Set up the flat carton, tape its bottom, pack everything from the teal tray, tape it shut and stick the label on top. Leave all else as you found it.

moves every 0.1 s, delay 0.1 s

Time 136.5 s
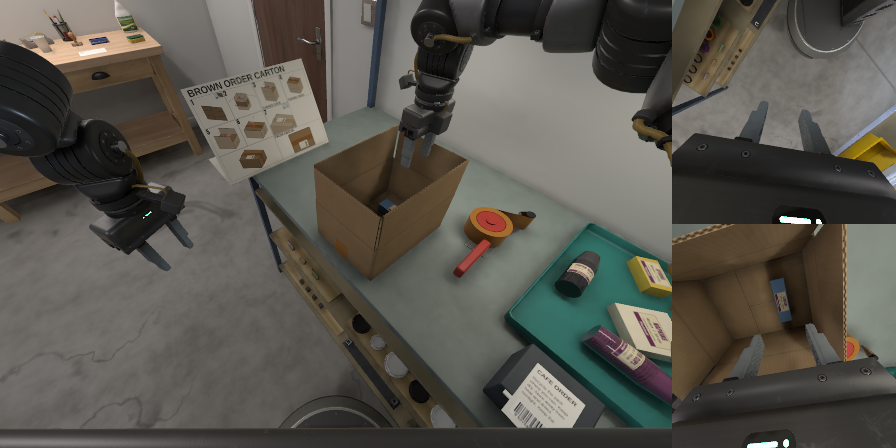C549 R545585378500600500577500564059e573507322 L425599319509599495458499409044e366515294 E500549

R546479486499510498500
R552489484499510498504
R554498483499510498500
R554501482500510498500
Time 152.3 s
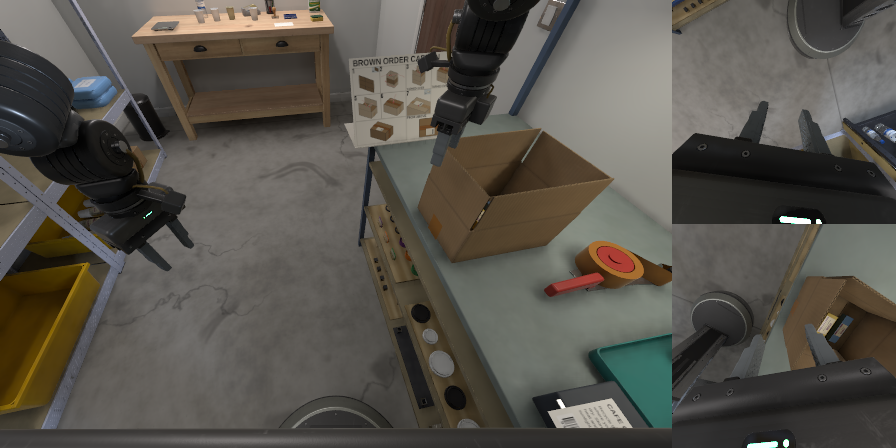C549 R552572361506600507563491577057e587490310 L425599319509599494458499409044e365515296 E500549

B446500498
B454500499
B468500499
B484500500
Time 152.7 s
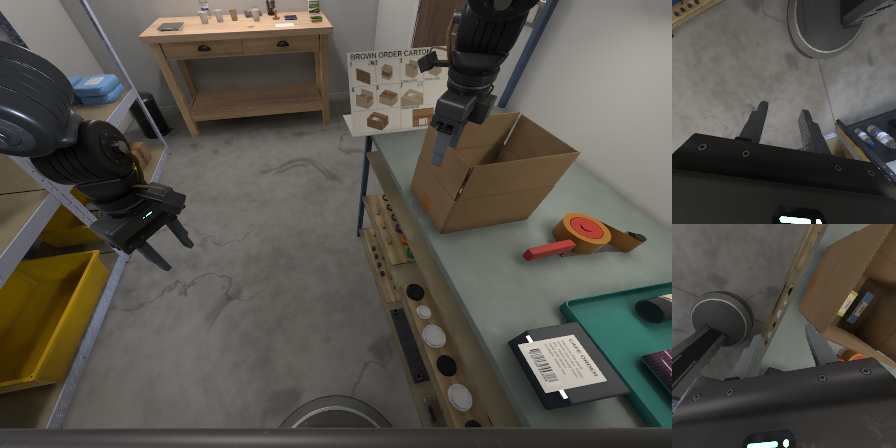C548 R552571361506600508563490577057e587490311 L424598319509599496458500409044e365515297 E500549

B498500496
B508500486
B516500471
R503502502 L502500502 B523499458
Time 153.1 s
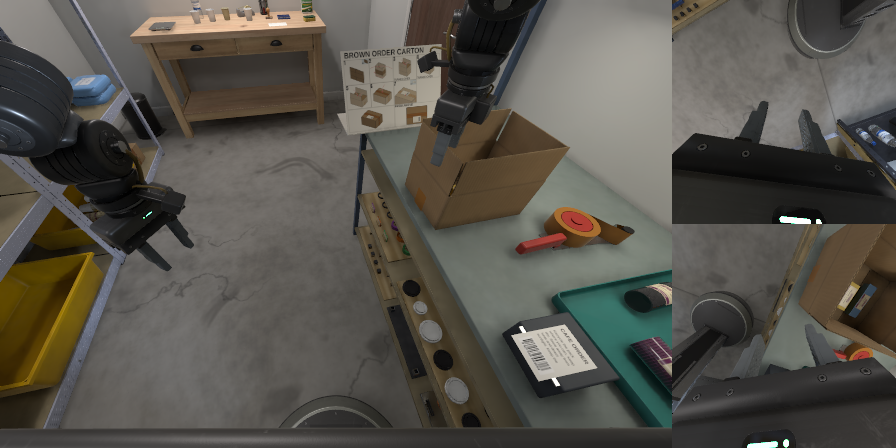C548 R552571361506600508563490577057e587490309 L425599319510599495458500409044e365515292 E500549

B529499446
R503500500 B534498437
R502500501 L502500502 B537498430
B539497425
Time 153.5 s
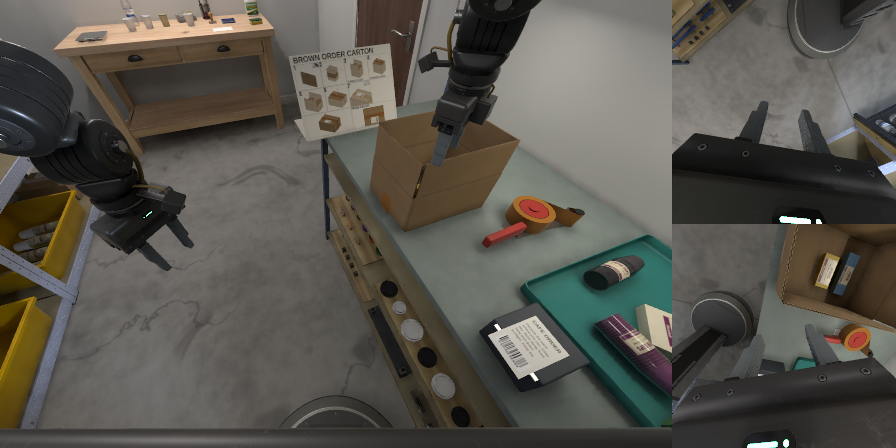C548 R552571361506600508563490577057e585490309 L425599319509599495458500409044e364515289 E500549

B539497424
R502500499 B539497427
B536498433
B531498440
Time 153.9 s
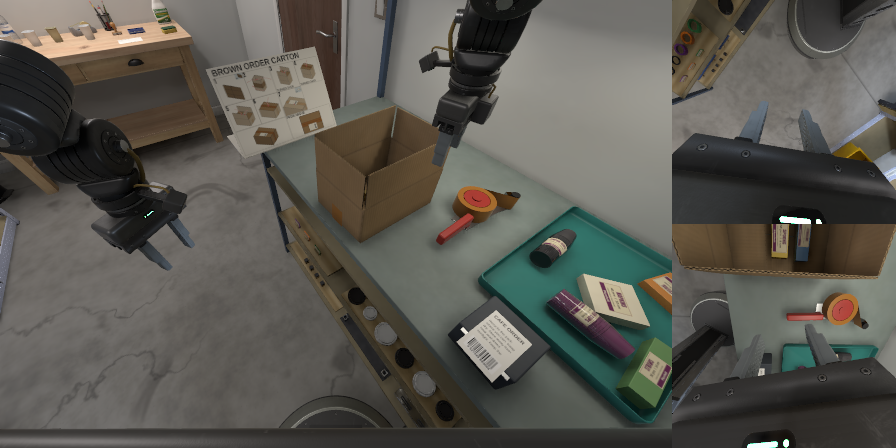C549 R553572361506600508563491577057e585490308 L425599319509599495458499409044e364515289 E500549

B526499449
L499499497 B520499462
R498499498 B513499476
L498500498 B505500489
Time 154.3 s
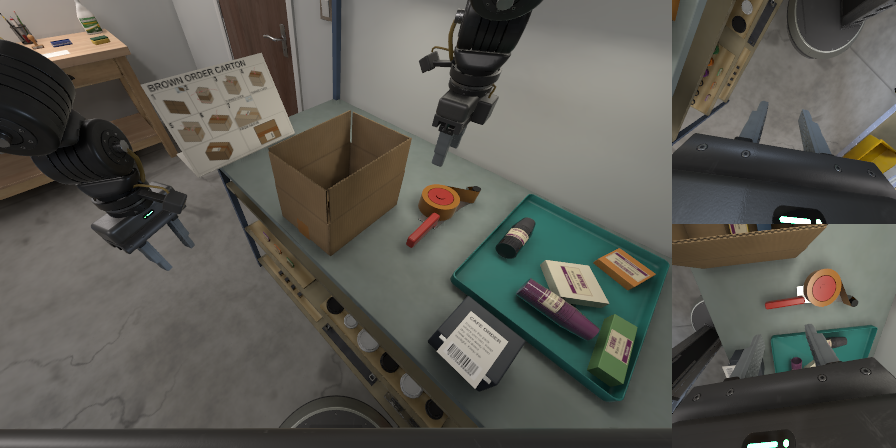C549 R552572361505600508563491577057e587490307 L425599319509599495458499409044e365515292 E500549

R497498498 L497500497
hold
hold
hold
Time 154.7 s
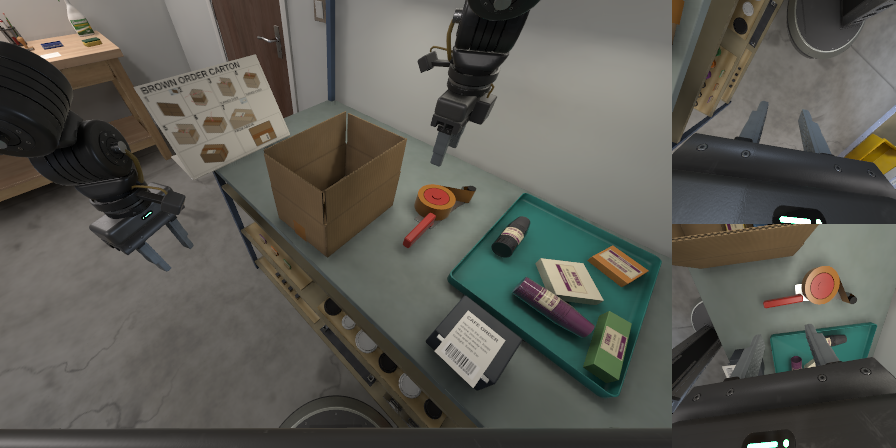C548 R552571361506600508563490577057e588490309 L424599319509599495458500409044e366515295 E500549

hold
R521507497500502501504
R541513492500504501509
R553518489499505501500
